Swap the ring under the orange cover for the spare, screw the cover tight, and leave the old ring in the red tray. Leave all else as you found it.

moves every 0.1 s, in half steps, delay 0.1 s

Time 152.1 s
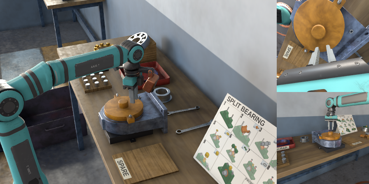C530 R485721622500600499526501596024

R515498583502352500500
R517498586502352500500
R516500583502354501500
R516514579502362501500
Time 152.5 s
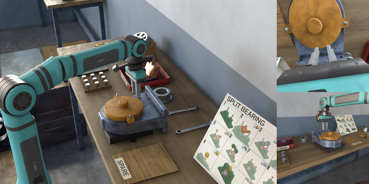C530 R488721636500600500446500584027

R514534572501374499500
R510554549502410499500
R504568529502448499500
R500562508
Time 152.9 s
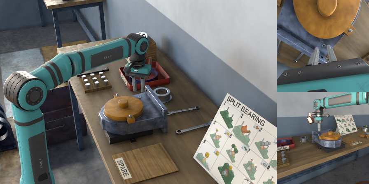C530 R490726648500600500404500528027

R498548500
R500528498
hold
hold
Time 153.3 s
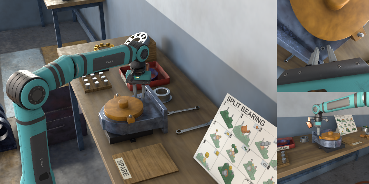C530 R490735649500600500402500519027

hold
hold
R498498498500500500473
hold
hold
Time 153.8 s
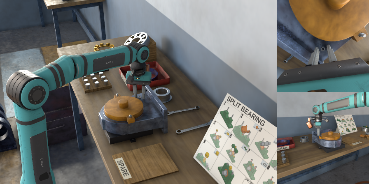C530 R490735649500600500402500520026

hold
R500488498500486500500
R500470498500456500500
R498450498500420500500
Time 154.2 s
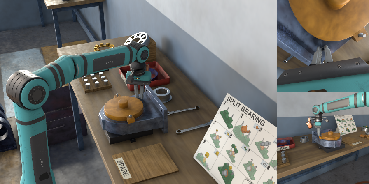C530 R490735649500600500402500518012

R490436497500388500500
R474440496500368500500
R452456494500360500500
R432476494500356500500
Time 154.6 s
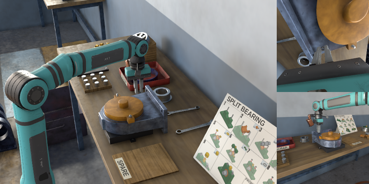C530 R488726649500600500410500457012

R418488492500354500500
R412496492499354501500
R408498491498354501500
R416500493501366502500
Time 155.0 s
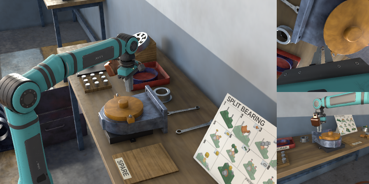C530 R476724648501600500470500405012

R433506493500392502500
R454508494500426502500
R474508496500460500500
R488502497500482500500
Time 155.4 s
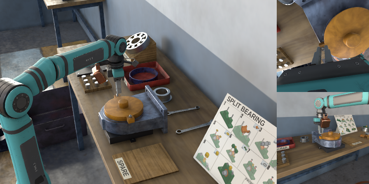C530 R466725647500600500525500403012

hold
hold
hold
R499500497
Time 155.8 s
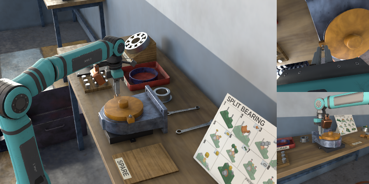C530 R464726647500600500532500405012

R499502497
R499508497
R499512497
R499514497
R498514499
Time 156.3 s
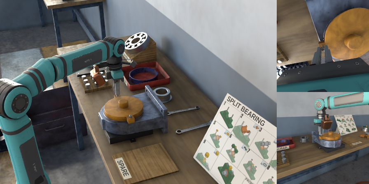C530 R464727647500600500532500405012

hold
R498504499
hold
hold
R500502500500546500500
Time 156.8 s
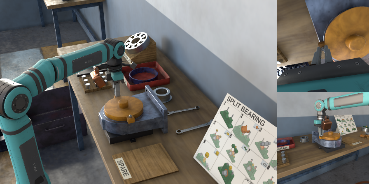C530 R464729647500600500532500405012

R500502500500592500500
R500502500500630500500
R500502500500644500500
R500502500500648500500
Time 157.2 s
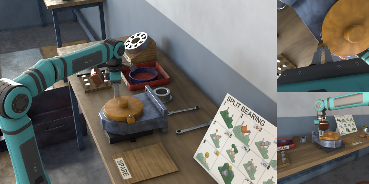C530 R464729647500600500485500401012

R500502500500650500500
R500502500502650499500
R500502500502650499500
R500502500501650498500
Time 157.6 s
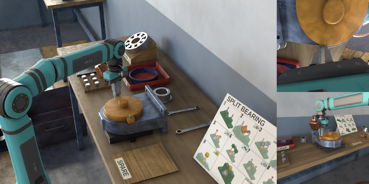C530 R464729647500600500423499436012

R502502501500650500500
R502502501500650500500
R502502500500648498500
R502502500500648498500
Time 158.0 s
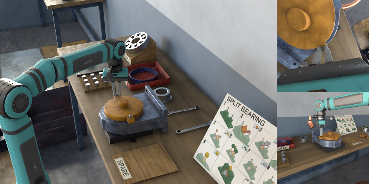C530 R465729647499600500401499514012

R502502499499648498500
R502502499499650498500
R501502499499650499500
R501502498498650499500
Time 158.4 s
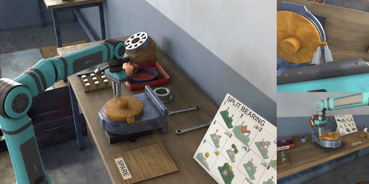C530 R465729647499600500443500582012

R501502498501650498500
R500502498500650498500
R500502498500650498500
R500502498500650500500
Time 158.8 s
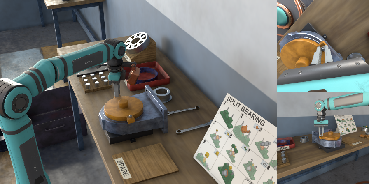C530 R465729647500600500523500597012

R499502498500650500500
R500502497500650500500
R500502497500648500500
R499502497500646500500
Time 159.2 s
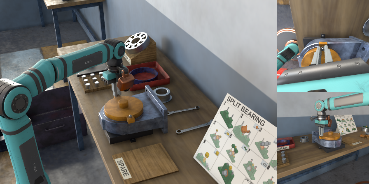C530 R465729647500600501592500539012

R501502498498612499500
R500502498498568500500
hold
hold
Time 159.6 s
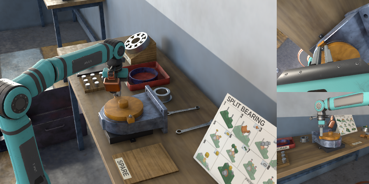C530 R464729647500600500598500482012

R500502498500502500500
hold
R500502498500500500510
R500502498500500500509
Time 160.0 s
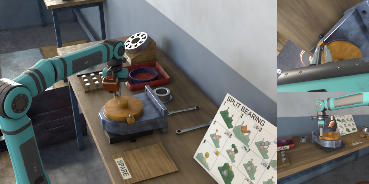C530 R464729647500600500598500480012

hold
R500498498
R500496498500484500500
R500494498500440500500
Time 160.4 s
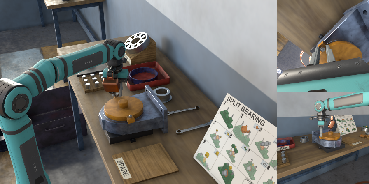C530 R465730647500600500598500481021

R500494500500398500500
R498494500500368500500
R498494500500356500500
R498496500502352500500
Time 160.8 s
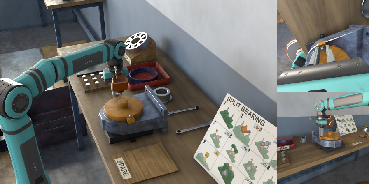C530 R465729647500600500594500534021

R498496499502352501500
R498496499501352498500
R499498498502352499500
R499498498502352499500
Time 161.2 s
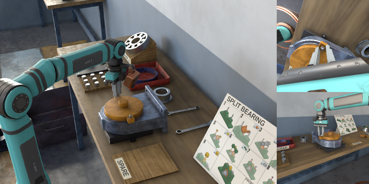C530 R465729647500600500528500596021

R499498498500352500500
R500498498500352500500
R498498498500352500500
R499498497500352500500
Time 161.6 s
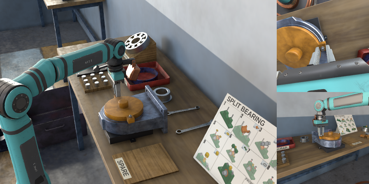C530 R465729647500600500448500586021

R499498497500352500500
R500496497500352500500
R499498498501352502500
R499498498501352502500
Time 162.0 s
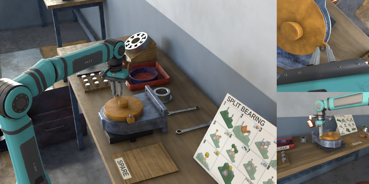C530 R465729647500600500402500519021

R500498498500352502500
R500498498500352500500
R498496498502352500500
R498498499502352501500
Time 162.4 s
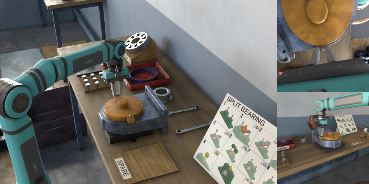C530 R465729647500600500414500449021

R498498499500352500500
R499498499500352500500
R499498498500352500500
R499498498500362500479
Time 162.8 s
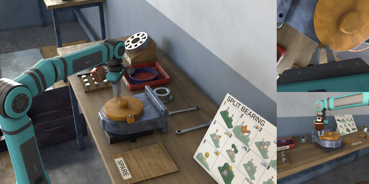C530 R465729647500600500479500402021

R500498498500402500500
hold
hold
R498498499500506500500
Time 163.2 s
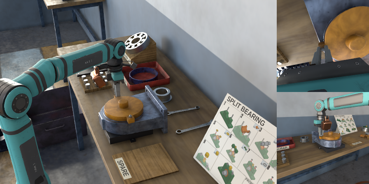C530 R465729647500600500532500405012

R498498499500550500500
R498498499500596500500
R498498499500628500500
R498498500500642500500
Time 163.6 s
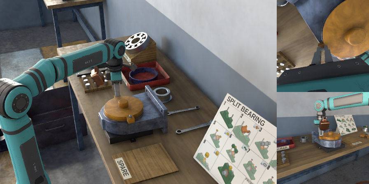C530 R465729647500600500492500400012

R498498500500646500500
R498498501502648499500
R500498500502650499500
R500498500502650499500
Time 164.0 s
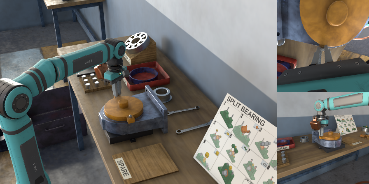C530 R465729647500600500429499430012

R500498500501650498500
R500498500501648498500
R500498502500648498500
R500498502500648498500
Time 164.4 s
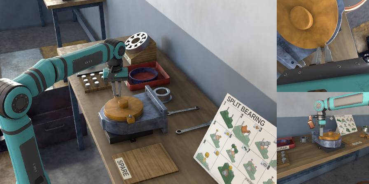C530 R464729647499600500400499506012

R500498502500648498500
R501498502499650498500
R501498502501650497500
R501498501500650497500
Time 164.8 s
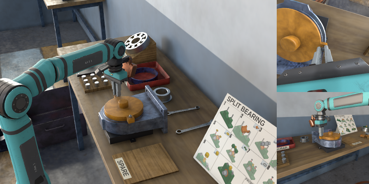C530 R464729647499600500437500578012

R502498501501648498500
R502498501501648498500
R502498500500648498500
R502498500500648498500
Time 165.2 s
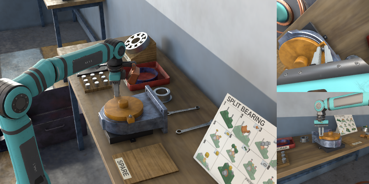C530 R464729647499600500525500597012

R502498499499648498500
R502498499499650498500
R502498499499650498500
R501498498498650499500
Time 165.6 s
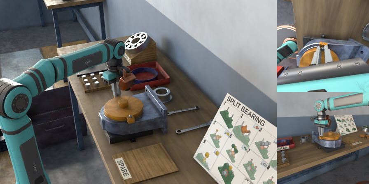C530 R464729647500600500583500556012

R501498498500644500500
R501498498500606500500
R500498498500562500500
hold
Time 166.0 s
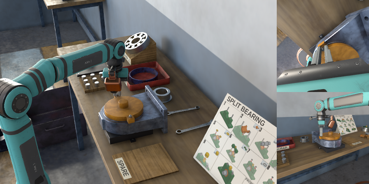C530 R465729647500600500599500486012

hold
hold
hold
R500498498500500500510
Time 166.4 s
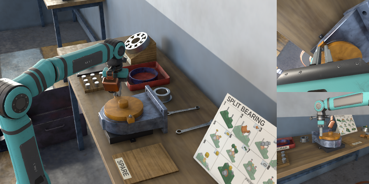C530 R465729647500600500598500480012

R500498498500500500509
hold
hold
R500498498500480500500
R500498498500436500500
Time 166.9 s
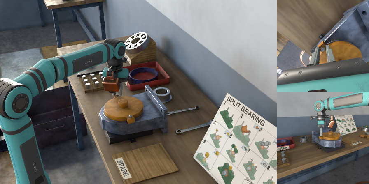C530 R465729647500600500598500480021

R500498498500392500500
R498498498500366500500
R498498498500356500500
R499498498500352500500
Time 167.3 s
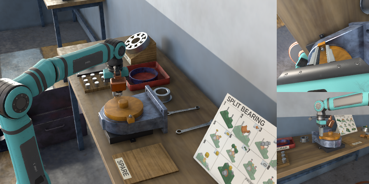C530 R465729647500600500596500526021

R499498497501352498500
R498496499501352498500
R499496498502352499500
R499496498500352500500
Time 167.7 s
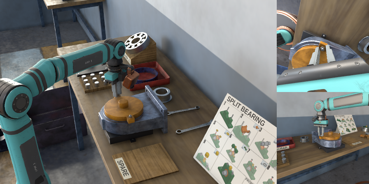C530 R465729647500600500546500589021

R499498498500352500500
R500498498500352500500
R498498498502352500500
R499498497502352501500
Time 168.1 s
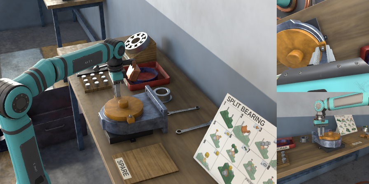C530 R465729647500600500456500590021

R499498497500352500500
R499498499500352500500
R499498498500352500500
R499498498500352500500
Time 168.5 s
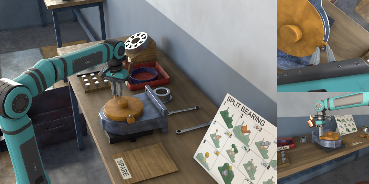C530 R465729647500600500407500537021

R500498498500352500500
R498498498500352500500
R499498498500352500500
R498498499500352500500
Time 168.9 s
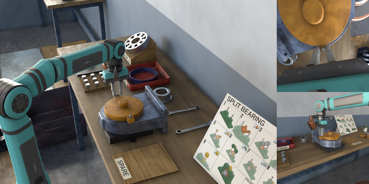C530 R465729647500600500415500448021

R498498499500352500500
R499498498498352501500
R499498498498352501500
R499498498500366500479
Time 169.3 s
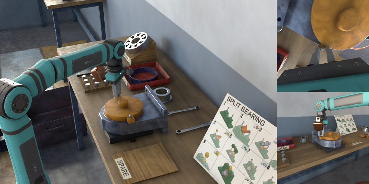C530 R465729647500600500471500404021

R500498498500408500500
R500496498500452500500
hold
R498496499500510500500
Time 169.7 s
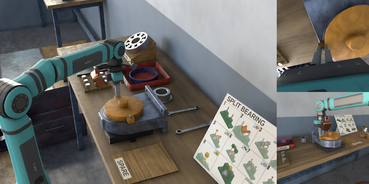C530 R465729647500600500531500405012

R498498499500554500500
R498498499500598500500
R498498500500630500500
R500498500500644500500
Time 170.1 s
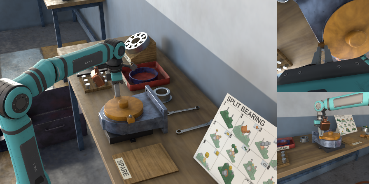C530 R465729647500600500509500400012

R500498500500648500500
R500498500502648499500
R500498500502648499500
R500498500502648499500
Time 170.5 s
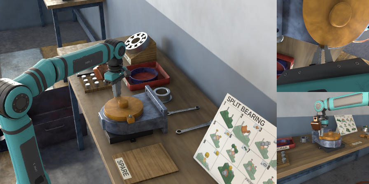C530 R465729647499600499434499425012

R500498500501650498500
R500498500501650498500
R500498500500650498500
R500498500500648498500
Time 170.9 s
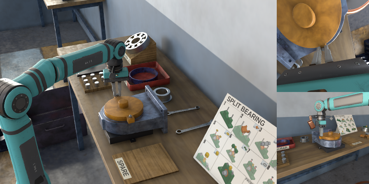C530 R465729647499600500400499498012

R500498500500648498500
R500498500499648498500
R500498500499650498500
R501498501499650499500
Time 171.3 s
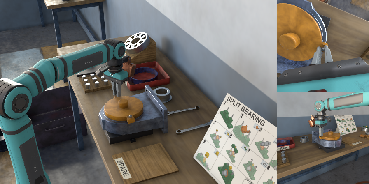C530 R464729647499600500431500572012

R502498501501650498500
R502498501501648498500
R502498500500648498500
R502498500500648498500
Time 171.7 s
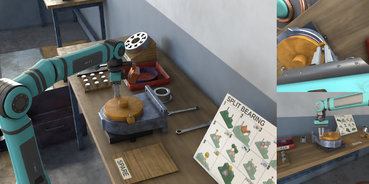C530 R464729647499600500507500600012

R502498499499648498500
R502498499499650498500
R502498499500650500500
R501498498500650500500
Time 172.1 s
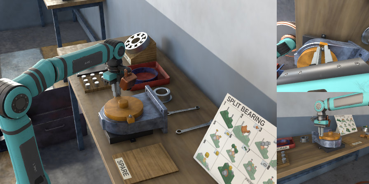C530 R464729647500600500578500562012

R501498498500640500500
R501498498500602500500
R500498498500558500500
hold
